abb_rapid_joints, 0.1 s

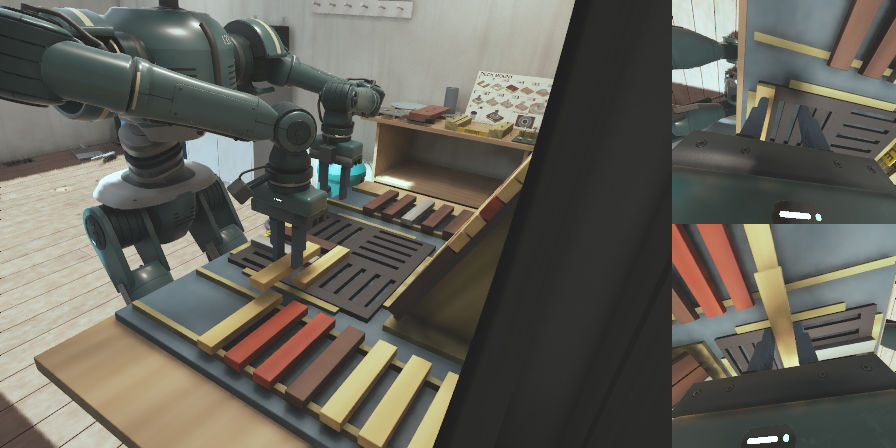R joints 101 37 -112 100 -83 74 -29, 464 -160 91, 0 0 -100, -100 1 0, 27. L joints 66 44 -73 124 -104 100 -13, 355 145 85, 0 0 -100, 100 0 0, 42. Torso joints 383. Base. Camera 827 -626 436, -46 77 -43, 84 54 6
T_ROB_R: MoveAbsJ [101.1,37.2,-111.9,100.1,-83.3,73.7,-29.2], vmax, fine, tool0;
T_ROB_R: g_MoveTo 27.0;
T_ROB_L: MoveAbsJ [66.1,43.5,-72.9,124.3,-104.0,99.8,-13.1], vmax, fine, tool0;
T_ROB_L: g_MoveTo 41.8;
Set_torso [383.3];
Set_base [0.0,0.0,0.0];

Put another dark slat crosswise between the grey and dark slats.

T_ROB_R: MoveAbsJ [99.9,30.1,-111.3,94.1,-82.1,73.1,-28.2], vmax, fine, tool0;
T_ROB_R: g_MoveTo 19.6;
T_ROB_L: MoveAbsJ [65.9,51.2,-71.2,121.3,-102.8,97.2,-23.3], vmax, fine, tool0;
Set_torso [384.3];
Set_base [-0.1,-0.1,0.0];
